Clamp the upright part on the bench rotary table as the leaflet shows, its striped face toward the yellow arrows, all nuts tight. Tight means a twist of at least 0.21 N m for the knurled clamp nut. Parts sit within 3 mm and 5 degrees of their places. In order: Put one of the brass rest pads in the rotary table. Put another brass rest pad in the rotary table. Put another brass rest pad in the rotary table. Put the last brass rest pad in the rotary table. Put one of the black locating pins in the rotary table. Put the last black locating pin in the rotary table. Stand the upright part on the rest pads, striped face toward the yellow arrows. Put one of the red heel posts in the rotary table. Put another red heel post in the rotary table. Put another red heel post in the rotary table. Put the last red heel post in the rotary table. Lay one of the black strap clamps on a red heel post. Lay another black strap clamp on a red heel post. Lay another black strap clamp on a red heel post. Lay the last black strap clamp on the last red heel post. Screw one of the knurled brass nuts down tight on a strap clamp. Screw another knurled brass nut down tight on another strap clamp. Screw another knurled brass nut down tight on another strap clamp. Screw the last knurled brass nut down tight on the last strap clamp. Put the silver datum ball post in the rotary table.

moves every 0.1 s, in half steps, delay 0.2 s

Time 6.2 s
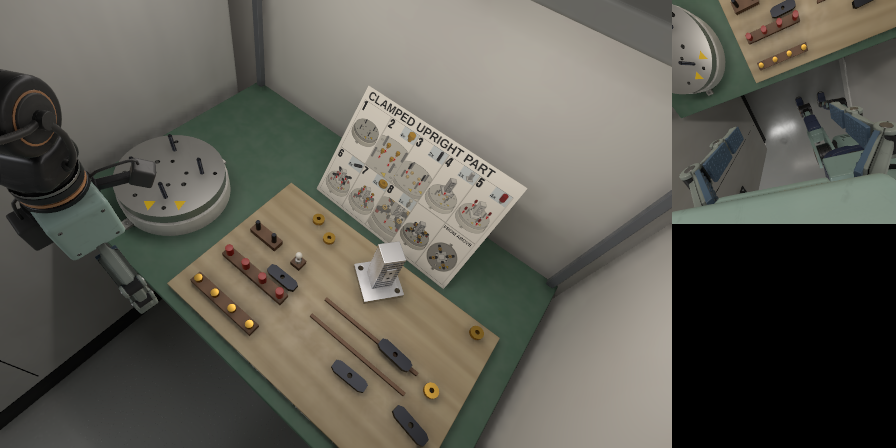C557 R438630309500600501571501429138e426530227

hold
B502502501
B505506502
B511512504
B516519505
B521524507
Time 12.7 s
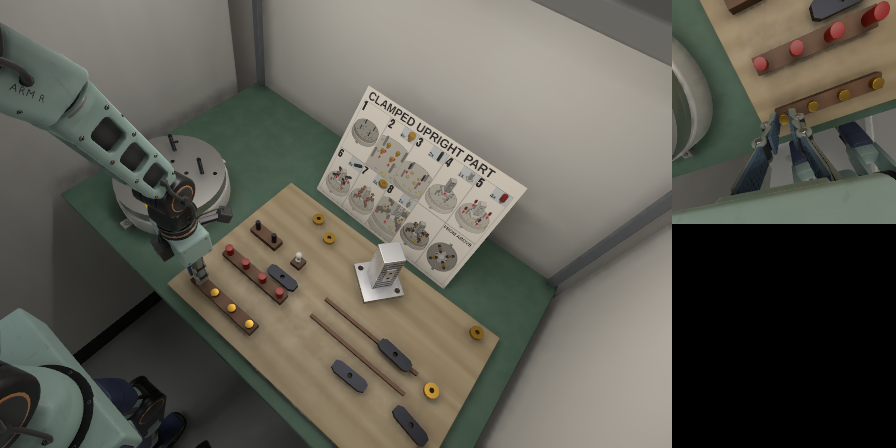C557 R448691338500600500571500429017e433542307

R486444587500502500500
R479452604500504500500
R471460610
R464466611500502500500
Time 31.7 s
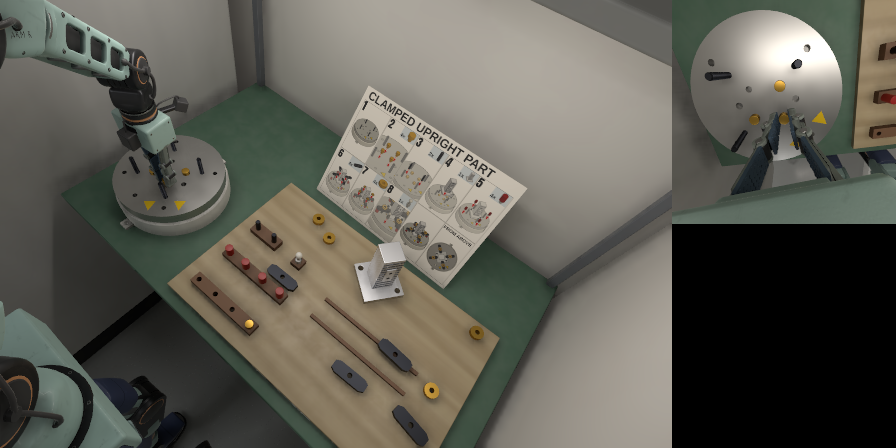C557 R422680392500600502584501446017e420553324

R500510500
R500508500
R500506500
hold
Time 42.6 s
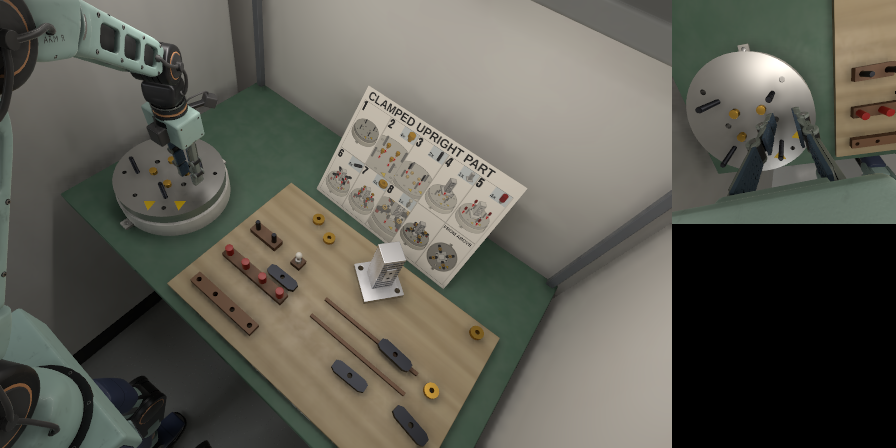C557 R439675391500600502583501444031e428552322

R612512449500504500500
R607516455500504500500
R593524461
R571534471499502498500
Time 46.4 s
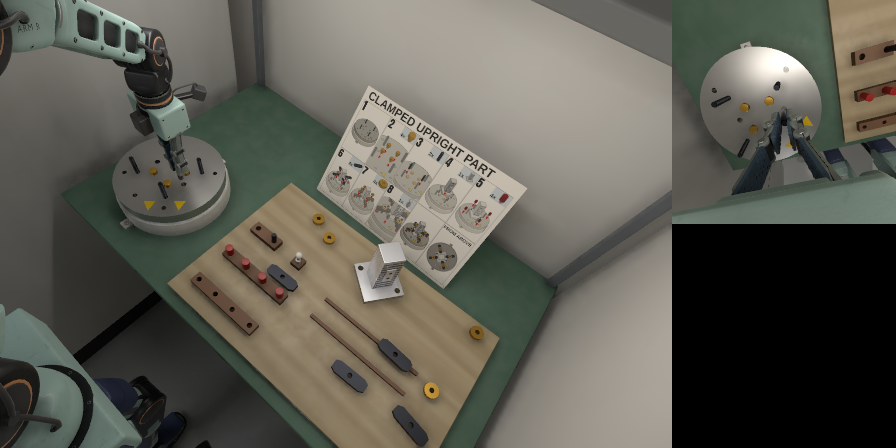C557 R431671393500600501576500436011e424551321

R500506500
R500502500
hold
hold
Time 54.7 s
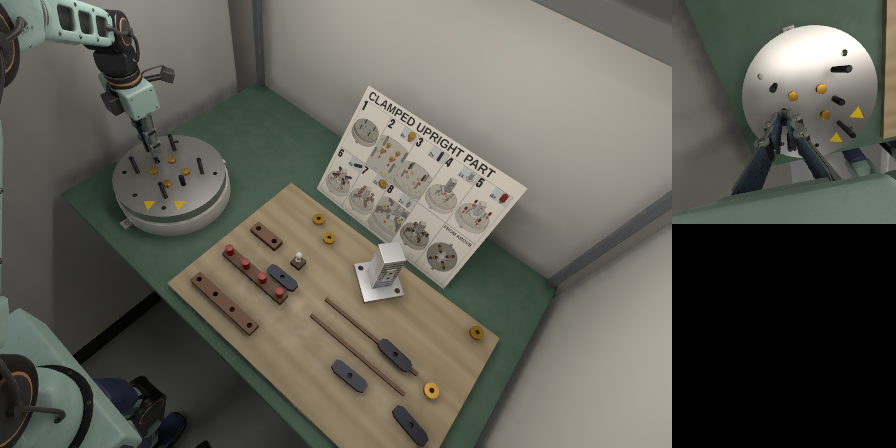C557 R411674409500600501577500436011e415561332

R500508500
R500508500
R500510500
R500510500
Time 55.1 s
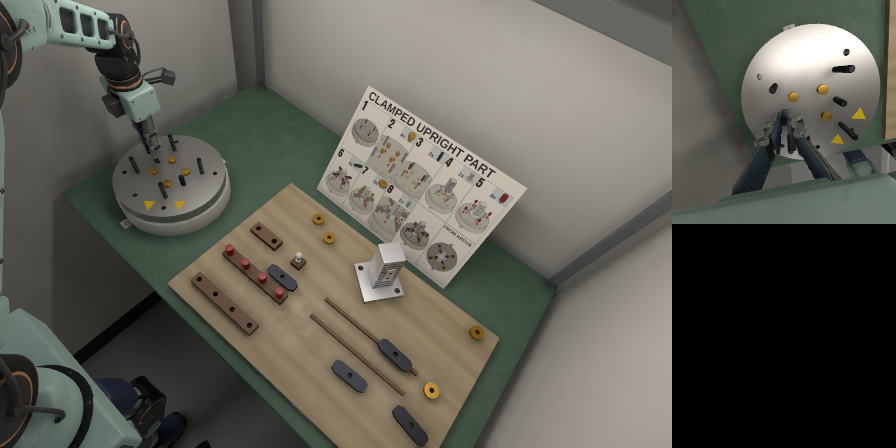C557 R411676409500600501577500436011e415562332

R500508500
R500508500
R500508500
R498508501
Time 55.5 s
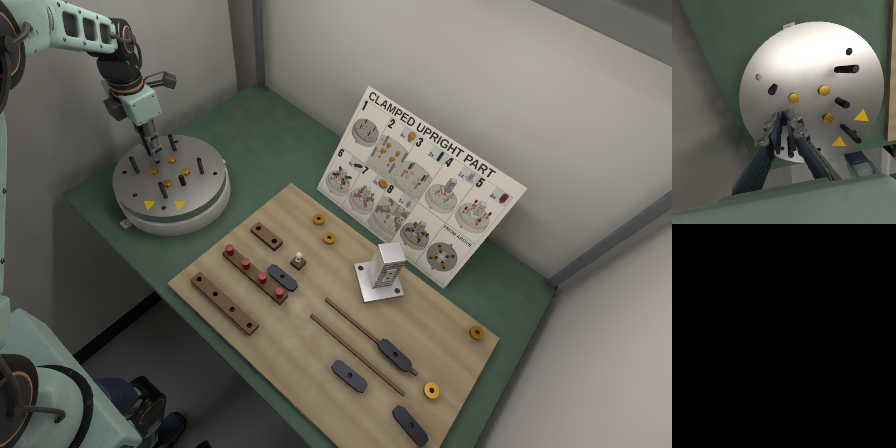C557 R411678409501600501577500436011e415563333

R500508500
R500508500
hold
hold
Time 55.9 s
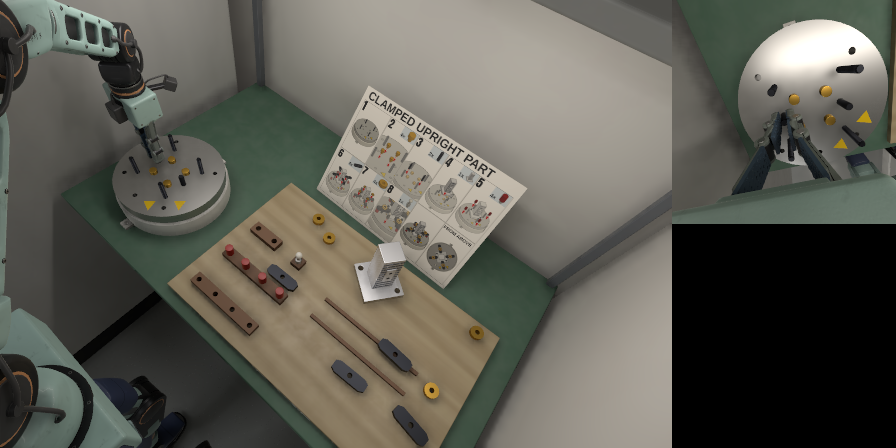C557 R411680409500600501577500436011e415564334

R500502500500500500540
R500502500500500500540
R500502500500500500540
R500500500500500500540
R500500500500500500538
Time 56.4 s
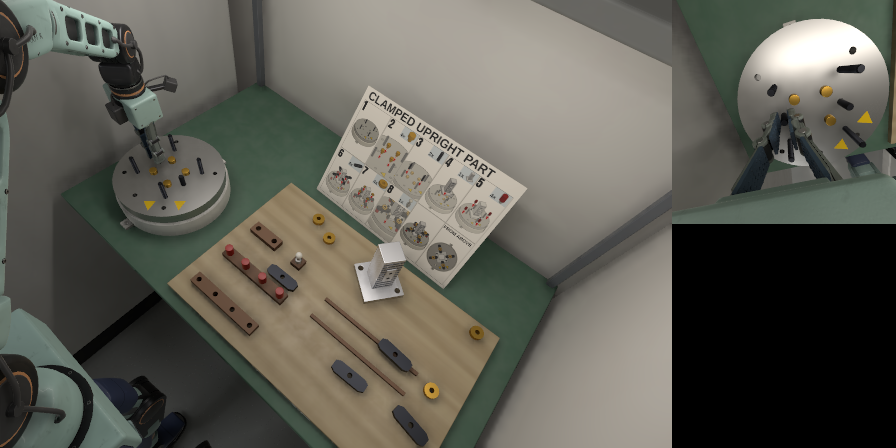C557 R411680409500600501577500436020e415564334

hold
hold
hold
R500490500
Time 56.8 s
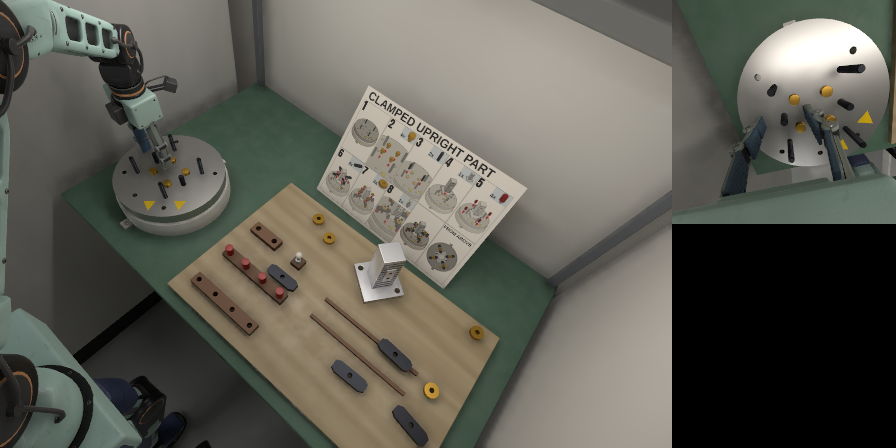C557 R411680409500600501577500436070e415564334

R500468500
R508452497500498500500
R526450488500494500500
R552456475500490500500
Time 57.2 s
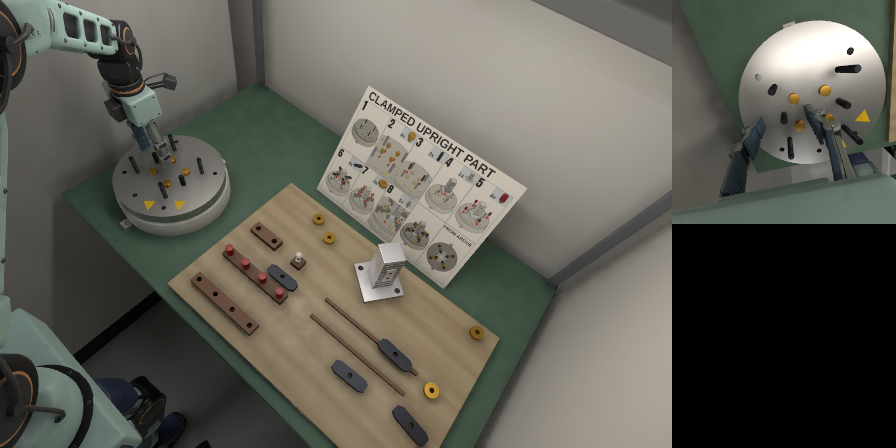C557 R411677409501600501577500436070e415563333

R579462462498484501500
R599468451498480501500
R608472450500480500500
R605476449500480500500
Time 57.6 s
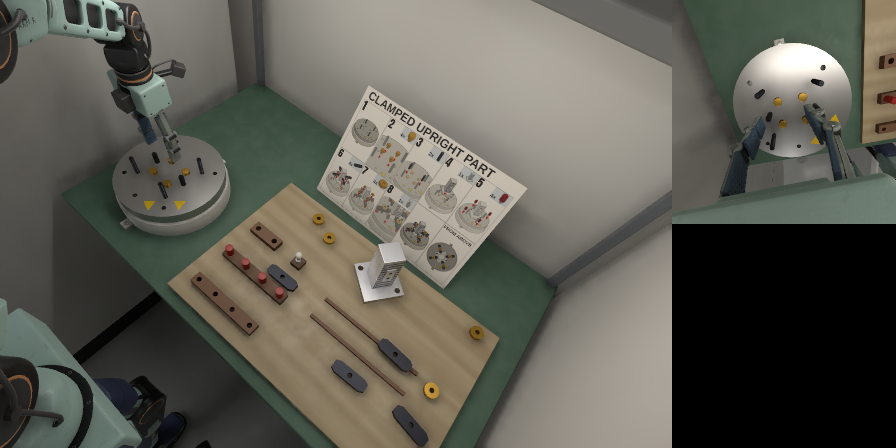C557 R422667404500600501582500442070e421555326

R607480448497480500500
R607482448497480500500
R607482448499480498500
R605484449499480498500
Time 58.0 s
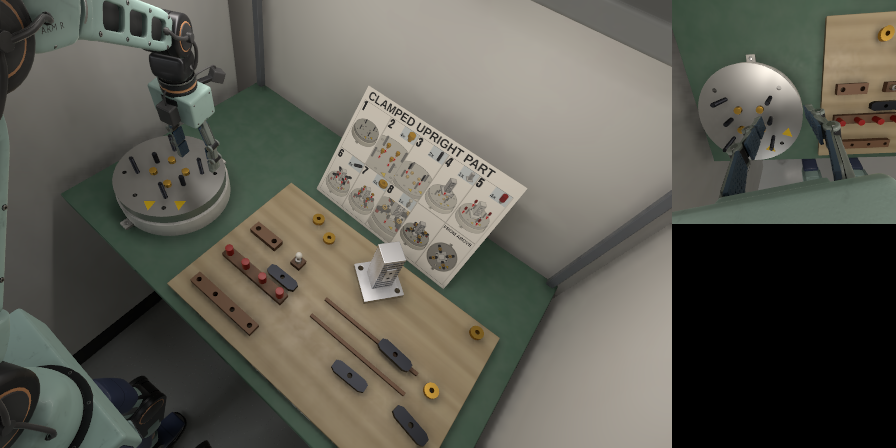C557 R446662393500600502590501456070e432548317

R607484448499478498500
R605486449498480501500
R605486449500480500500
R607486448499480498500
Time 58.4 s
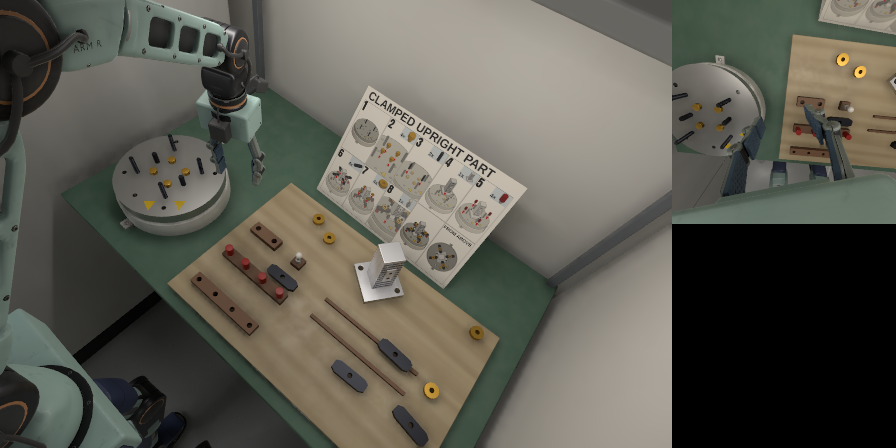C557 R470658381501600501596500471070e441545309

R607486448499480498500
R606488451499480498500
R609488449499478498500
R608490450500480500500
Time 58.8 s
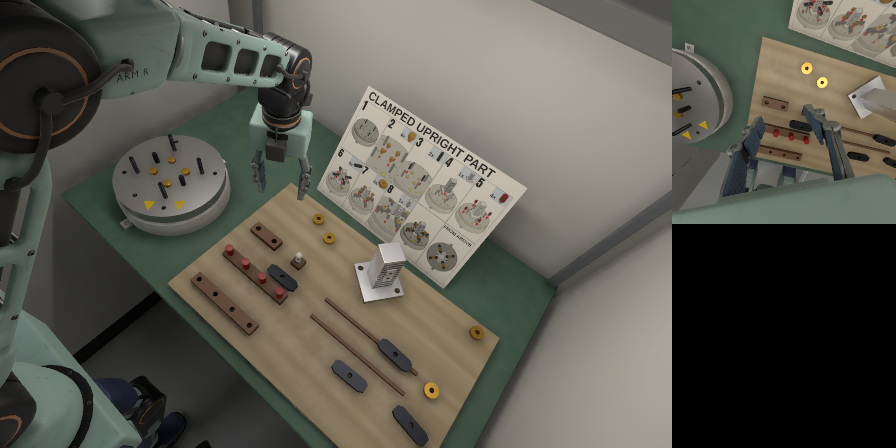C557 R493655370500600501599500486070e450546303

R607490448500480500500
R608492447499480498500
R606494451500480497500
R606498451500480497500
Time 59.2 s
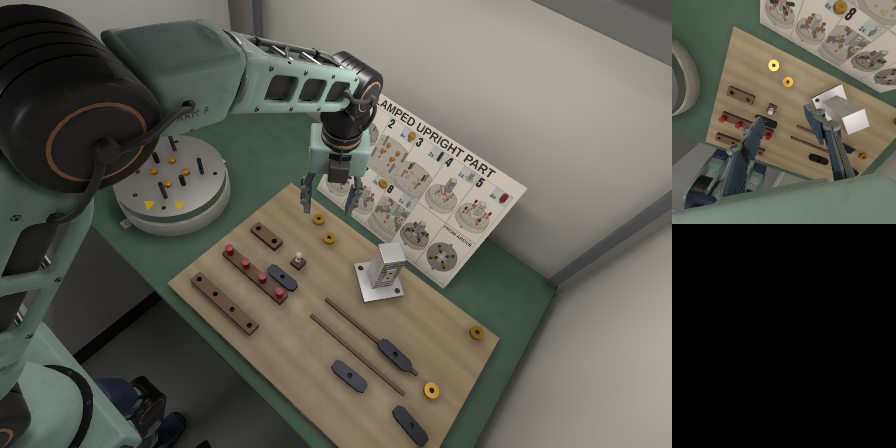C557 R517653358500600501600500503070e461549299

R596504454499482498500
R581510461500486500500
R561520471500492500500
R538526481
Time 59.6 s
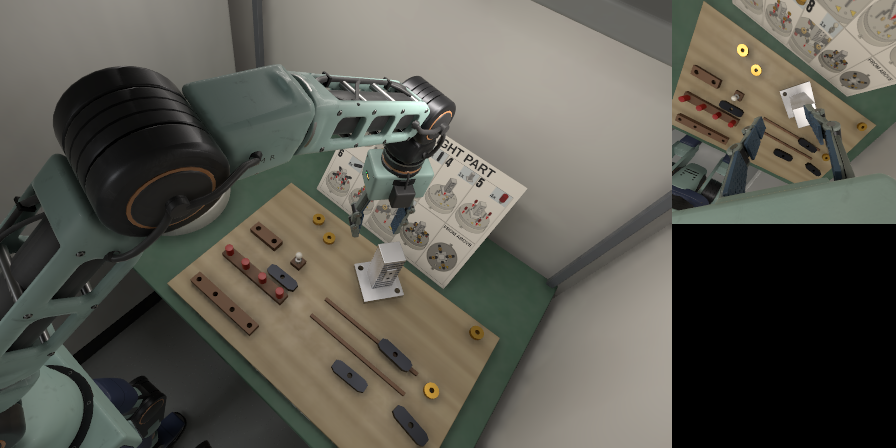C557 R540652348501600501598499517070e473557296

R517528492500500497500
R504522499
R500512500
hold
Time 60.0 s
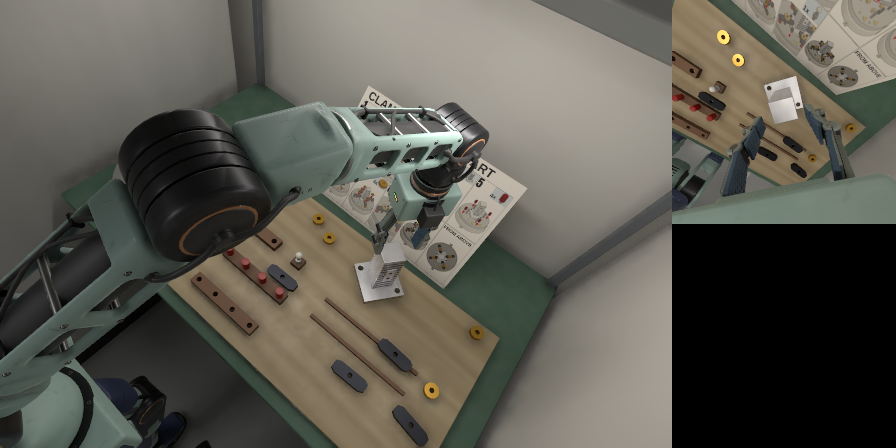C557 R549657343500600501598500521070e479563295

hold
hold
hold
R498512504
R498524504
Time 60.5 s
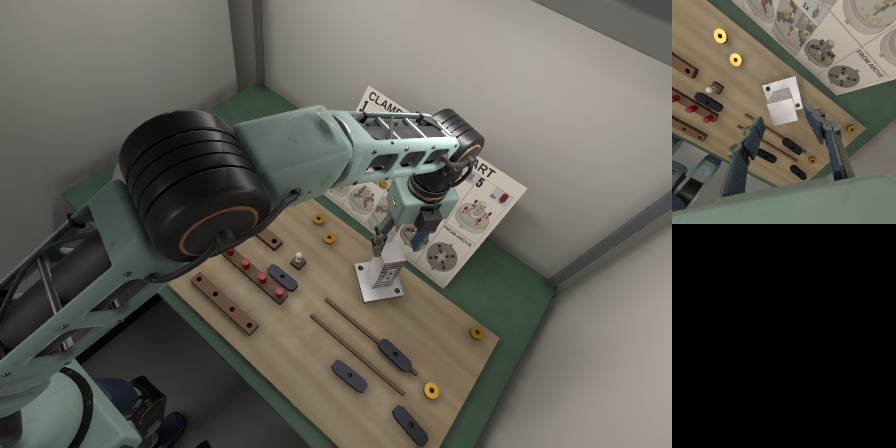C557 R549659343501600501598499521070e479563295

R498540504
R498546501
R500538500
R502524499
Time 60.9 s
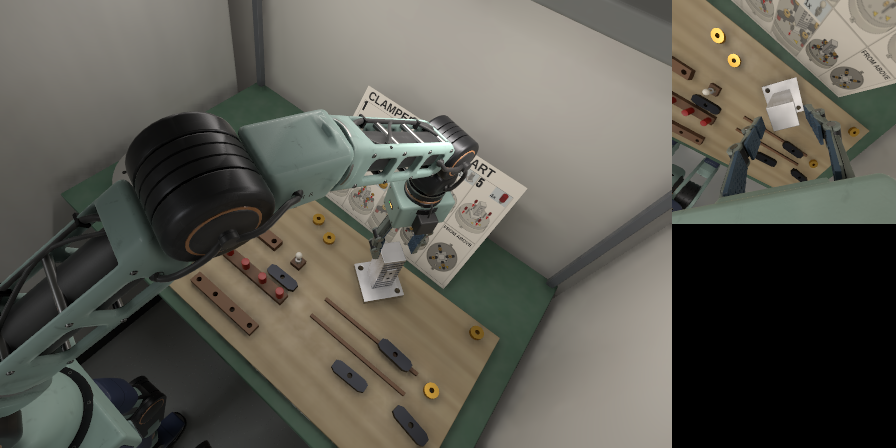C557 R549664344501600501598499521070e480565296

R500514500
hold
R500500500
hold
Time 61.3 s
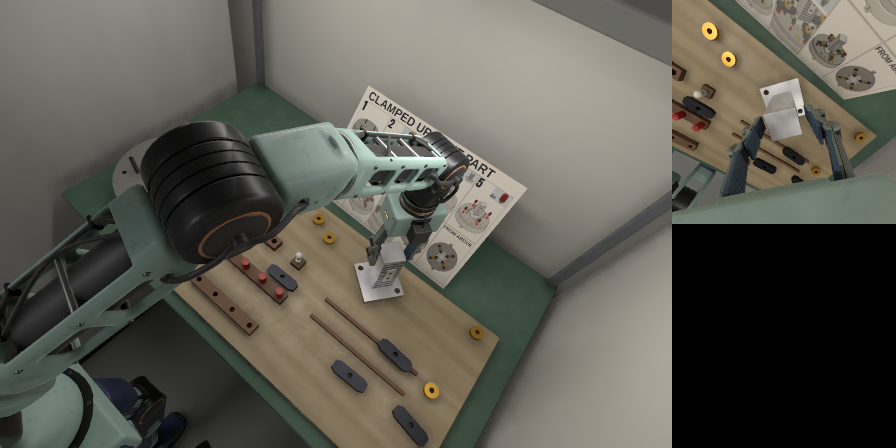C557 R549670344501600501598499521070e482567297

hold
R500500500500498500460
R500500500500498500460
R500500500500500500460
R500500500500500500460
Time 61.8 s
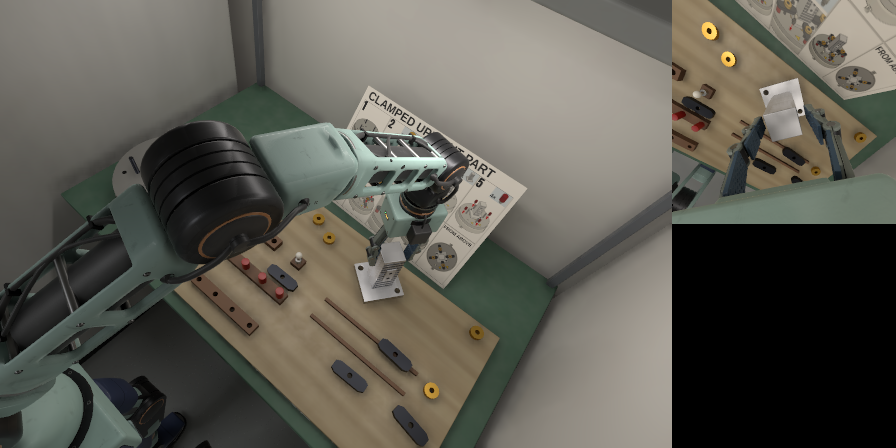C557 R549670344501600501598499522070e482567296

R500500500500500500460
R501500502500500500490
R501490502500500500490
R501474502500500500490
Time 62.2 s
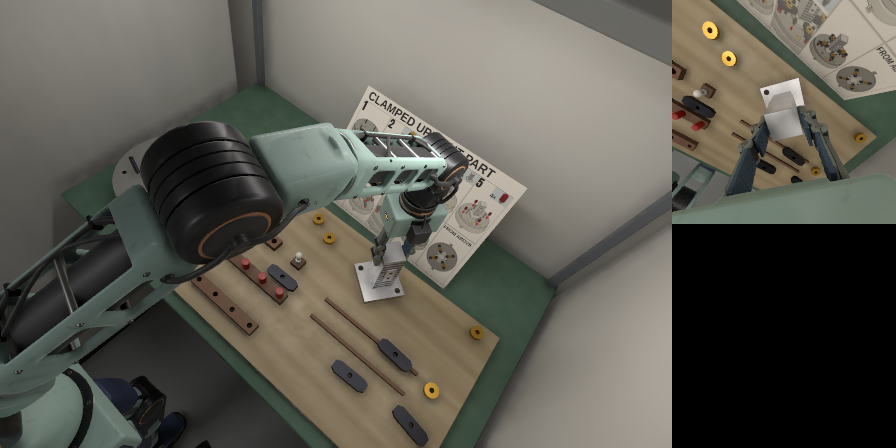C557 R549670343501600501598499522048e482567296

R489454506
R468440514
R441436525
R420446534499502498500
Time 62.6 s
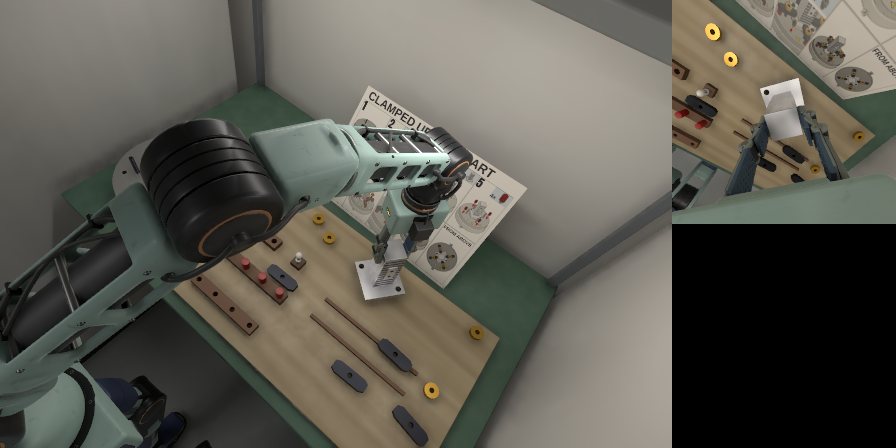C557 R549666344500600500598500522048e481565296

R408456538
R405464538501502502500
R407464539501504502500
R405466540
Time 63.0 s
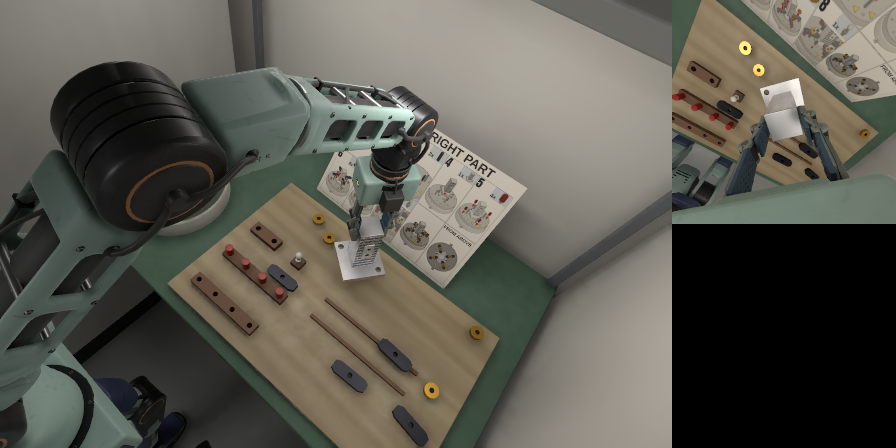C557 R532656351502600500598498521048e469554297

R403466542498502501500
R404468539500504503500
R405470540
R403470542500502500500
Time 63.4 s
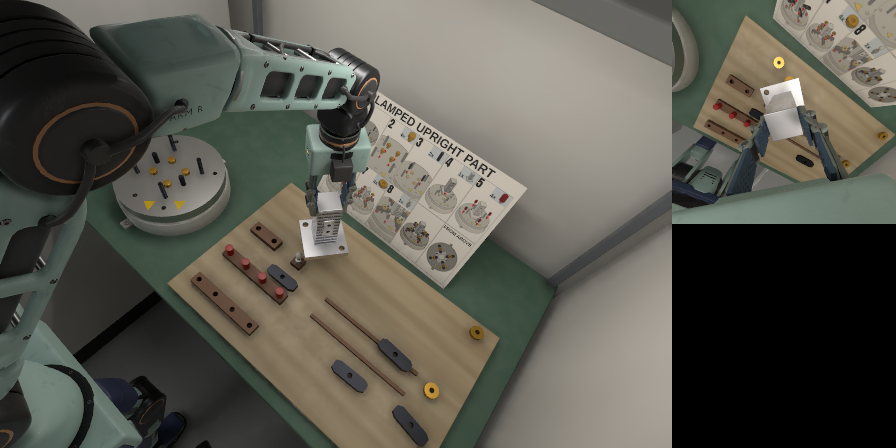C557 R511650360502600500598498518048e458547298

R405470540500502500500
R405472540501504502500
R405472540
R403472542500502500500
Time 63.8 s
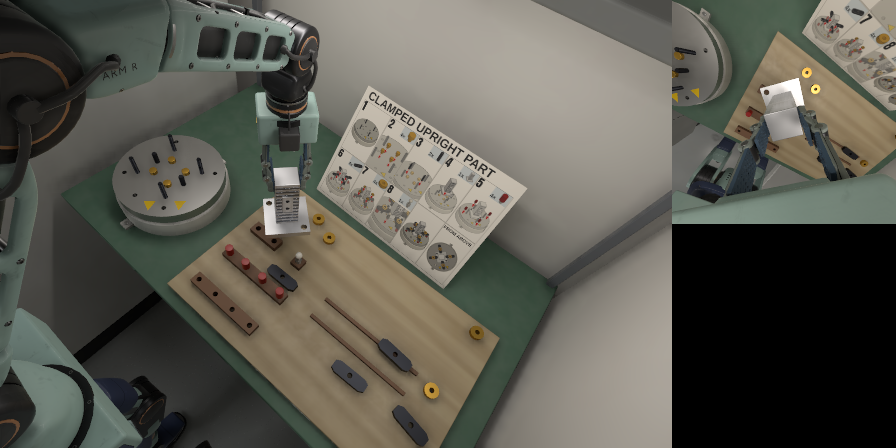C557 R490645369501600500599499516048e448542299

R403474542500502500500
R403476542501504502500
R406476542
R403476542500502500500
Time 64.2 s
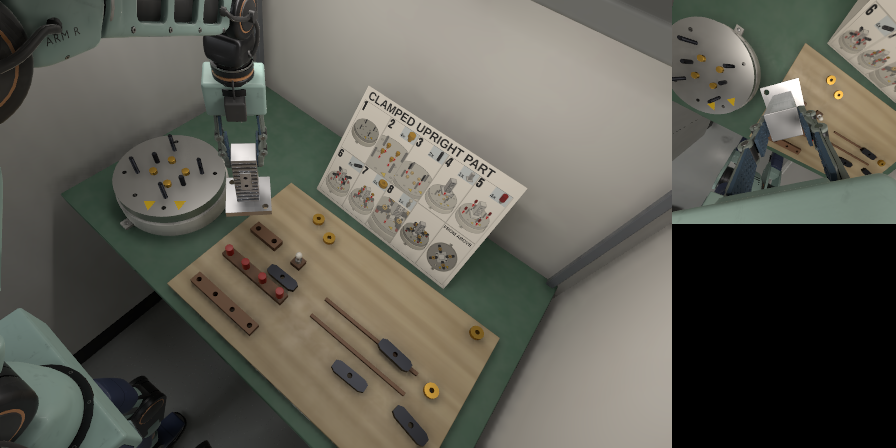C557 R469641379501600500599499514048e440540301

R405478543500502500500
R403480545501504502500
R405486543
R405490543503502500500
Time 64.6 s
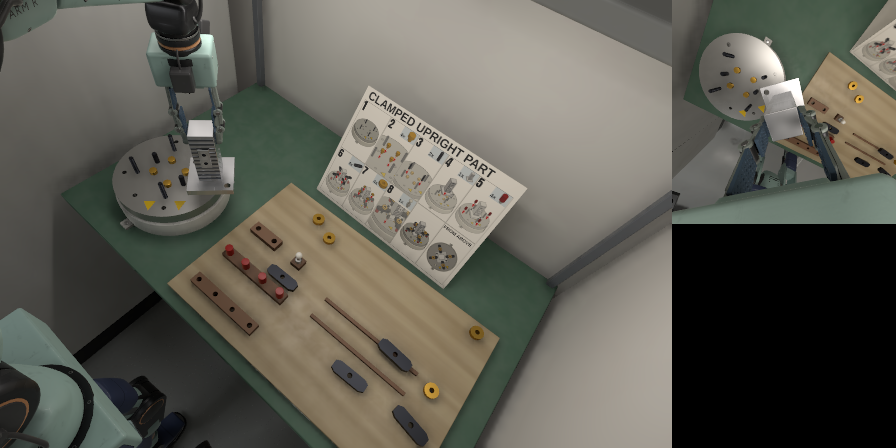C557 R447637388501600500599499511048e434541305

R412498540503502500500
R432508533
R457516520
R482522509
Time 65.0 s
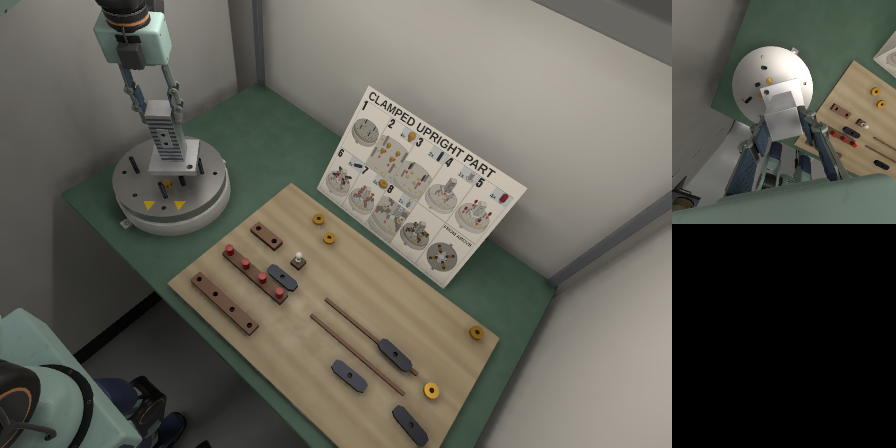C557 R427637398501600501600499509048e427544312

R496520501
R500512497
R500502497
R500498497
